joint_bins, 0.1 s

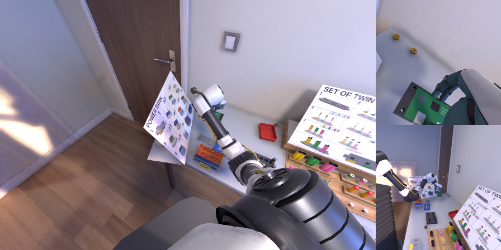R joints 20 29 97 -4 -94 56, 486 -479 103, 0 -1 -100, 49 -87 1, 41, tips 14 19 124, 24 73 125, 6 76 125, -10 43 56, -22 42 51. Torso joints 348. Base. Head -32 47. Camera 82 -48 645, 55 -36 -76, -53 -85 2

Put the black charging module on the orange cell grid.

129 127 126 127 129 127 70 128 128 128 128 128 128 128 128 128 128 128 128 128 128 128 128 106 130 128 128 128
